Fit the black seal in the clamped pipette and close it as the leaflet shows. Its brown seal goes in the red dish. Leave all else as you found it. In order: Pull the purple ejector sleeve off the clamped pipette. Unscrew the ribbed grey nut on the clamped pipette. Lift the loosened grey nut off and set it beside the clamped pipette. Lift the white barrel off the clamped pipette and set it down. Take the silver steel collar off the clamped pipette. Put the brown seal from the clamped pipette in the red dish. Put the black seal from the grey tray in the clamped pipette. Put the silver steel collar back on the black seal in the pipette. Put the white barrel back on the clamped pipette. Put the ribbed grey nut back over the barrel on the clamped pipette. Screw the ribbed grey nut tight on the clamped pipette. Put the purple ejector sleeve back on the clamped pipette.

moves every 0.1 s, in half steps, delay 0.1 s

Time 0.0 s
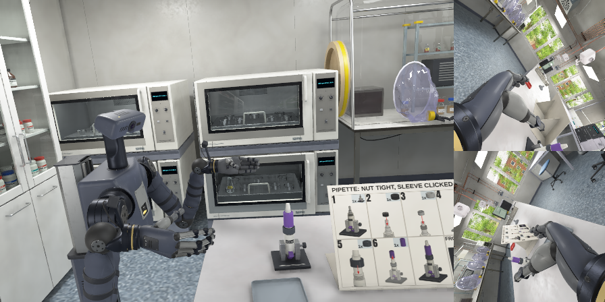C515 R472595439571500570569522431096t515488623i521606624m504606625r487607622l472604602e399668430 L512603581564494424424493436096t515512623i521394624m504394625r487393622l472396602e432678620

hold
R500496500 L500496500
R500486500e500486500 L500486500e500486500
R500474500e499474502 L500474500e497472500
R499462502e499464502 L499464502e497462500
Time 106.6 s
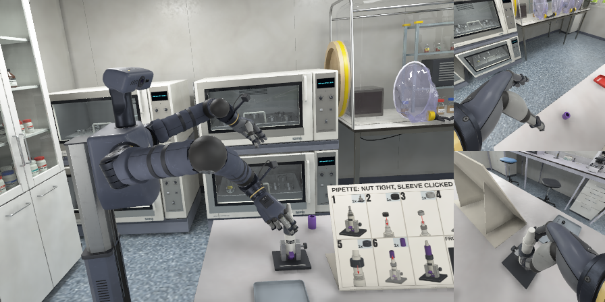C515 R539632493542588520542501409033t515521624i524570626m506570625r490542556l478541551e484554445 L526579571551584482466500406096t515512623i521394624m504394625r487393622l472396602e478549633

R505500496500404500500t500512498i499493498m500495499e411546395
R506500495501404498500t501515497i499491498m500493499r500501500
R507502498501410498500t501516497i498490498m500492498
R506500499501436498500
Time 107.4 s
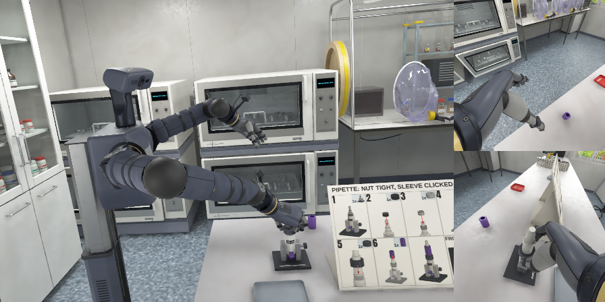C515 R540632493504588547600500492033t515523624i524570626m506571625r490543556l478542551e461558420 L527579572551584482466500406096t515512623i521394624m504394625r487393622l472396602e478549633

R502500501500470500500t501511498i499492498m500494499e514468518
R502500501500472500500t501513497i499491498m500493498e512484514
R503500502500474500500t501514497i499490498m500492498
R503500502498474499500m500493498
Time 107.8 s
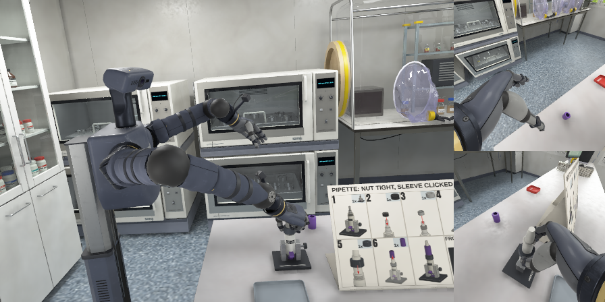C515 R540632493492588547599500516033t515522624i524570625m506570625r490543556l478542551e463554422 L526579572551584482466500406096t515512623i521394624m504394625r487393622l472396602e478549633

R502500501500476500500t501516496
R500500500500486500500
Rt501515497
Rt501514497i498492498
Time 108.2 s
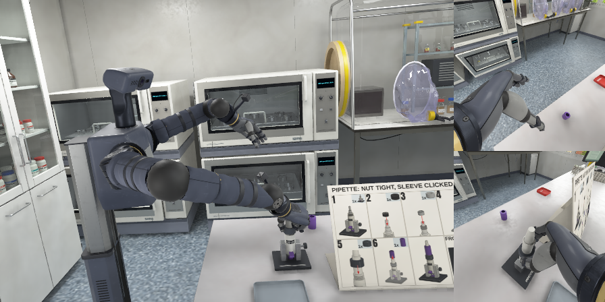C515 R540632493487588545596500527033t515522624i524570626m506570625r490543556l478542551e463560421 L527579571551584482466500406096t515512623i521394624m504394625r487393622l472396602e478549633

hold
R499500502500502500500t500510498i499494499m500496499
R497500500500510500500t500503500i500498500m500499500e495500496
R497500500500518500500t500499500i501501500m500501500e492498494
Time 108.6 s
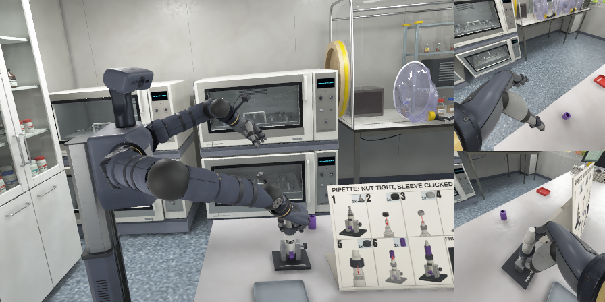C515 R540632493488588545597500526033t515522624i524570626m506570625r490543556l478542551e463560421 L526579572551584482466500406096t515512623i521394624m504394625r487393622l472396602e478549633

R497502500500526500500t501498500i500502500m500502500e497486500
R494502501500532500500t501497500i500503500m500503500e496490499
R496500502502534501500t501496500i500505500m500504500e488516489
R497498500502536501500t500495500i500507500m500506500r500500503l500499501
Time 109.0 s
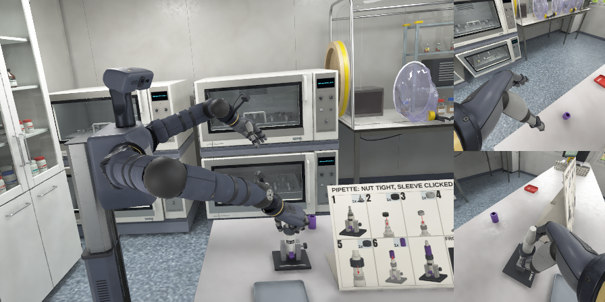C515 R539633494498588547600500505039t515519624i524573626m506574625r490543556l478542551e462558420 L526579572551584482466500406096t515512623i521394624m504394625r487393622l472396602e478549633

R496500499499550502500t500497500i499505500r500498506l501498505e494538491
R497500500500564500500r500499504l501499504
R497498500500574497500r500498505l500499503
R495498506498586499500l501498503e557510544
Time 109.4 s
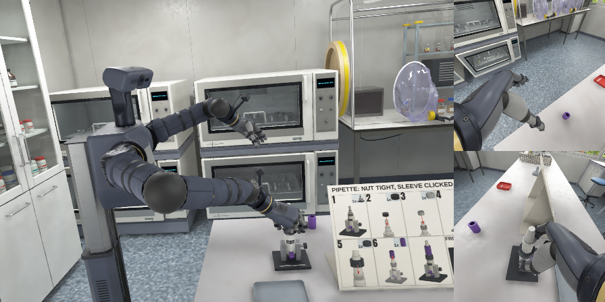C515 R539633493520588543591500458048t515515624i523579626m506579625r490542562l478540555e463567420 L526579571551584482466500406096t515512623i521394624m504394625r487393622l472396602e478549633

R496498509500598500500i500499500r500498504e582504570
R497500508500604500500r500500502l501499502e594506594
R497502508499604502500r500500502
R496502509499604502500l500501501e581512612
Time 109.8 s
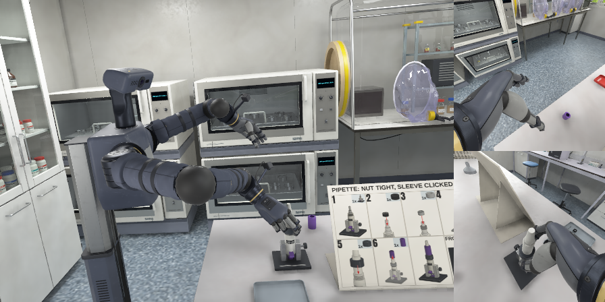C515 R539632493542588522545501411048t515515624i523578626m506579625r490540565l479538558e476568432 L526579572551584482466500406096t515512623i521394624m504394625r487393622l472396602e478549633

R494502511499604502500e571486622 Le501500498
R499502512498604503500l500501501e559460625
R502500511498604503500e544454624
R503498510499606502500l500500501e531460619
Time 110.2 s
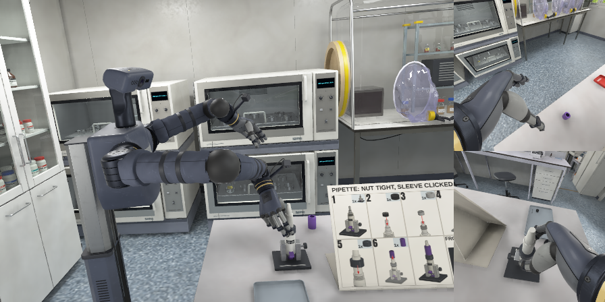C515 R539633494543588481459500409048t515515624i523578626m506579625r490540566l479539559e494563463 L526579572551584482466500406096t515512623i521394624m504394625r487393622l472396602e478549633

R505496506500604500500e519482600
R506496505502602501500e512512580
R506498505503594500500
R506500502501576498500
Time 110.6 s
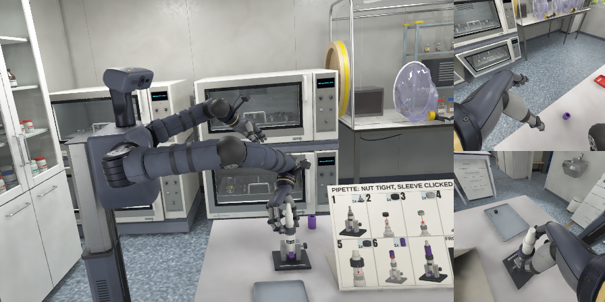C515 R539632494518588456407500463048t515515624i523578626m506579625r490540566l478539560e497565482 L526579572551584482466500406096t515512623i521394624m504394625r487393622l472396602e478549633

R504502501500554500500e499520537
R503500500500526500500
hold
R498500499500500500500
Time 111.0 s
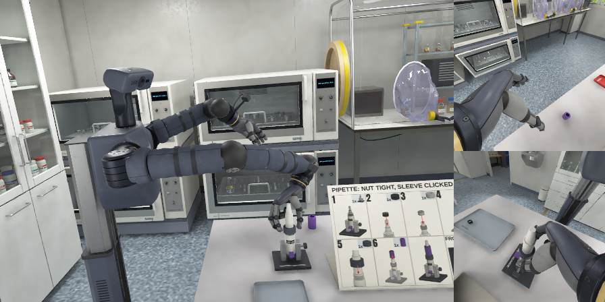C515 R540632494506588453401500487048t515515624i523578626m506579625r490540566l478539560e498568487 L527579572551584482466500406096t515512623i521394624m504394625r487393622l472396602e478549633

hold
Rt500505500i500494499m500495500
hold
Rt500505500i500494500m500495500
